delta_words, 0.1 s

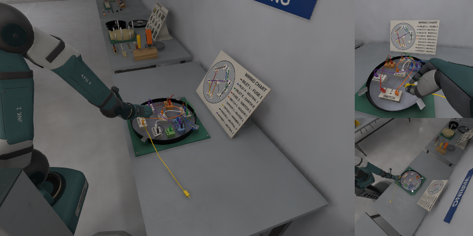R -158 600 733, -21 77 60, 98 12 18, 1, tips 16 35 124, 16 57 126, 7 45 63. Base. Camera 766, 0 65 76, 100 0 0

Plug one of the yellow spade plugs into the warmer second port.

R left 42 down 32 away 38 tipaway 6 ccw 7 tipright 4 close 1t501515495i502486494m500500500 B500500500
